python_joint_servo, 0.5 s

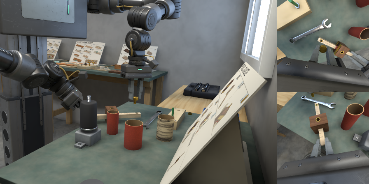R joints 62 20 -124 119 7 -55 74, 368 25 32, 39 59 -71, 83 -55 1, 15. L joints 89 23 -110 111 -71 -8 157, 452 160 101, 0 0 -100, -35 -94 0, 23. Torso joints 878. Camera 967 -461 306, -61 76 -23, 77 64 6
right.servo_j([1.083, 0.357, -2.156, 2.078, 0.119, -0.951, 1.285])
right.gripper.move(0.015)
left.servo_j([1.545, 0.396, -1.914, 1.930, -1.247, -0.145, 2.732])
left.gripper.move(0.023)
torso.move(0.878)

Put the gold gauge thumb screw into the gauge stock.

right.servo_j([1.092, 0.353, -2.152, 2.086, 0.095, -0.958, 1.308])
right.gripper.move(0.000)
left.servo_j([1.576, 0.176, -1.957, 1.999, -1.218, -0.149, 2.831])
left.gripper.move(0.000)
torso.move(0.875)
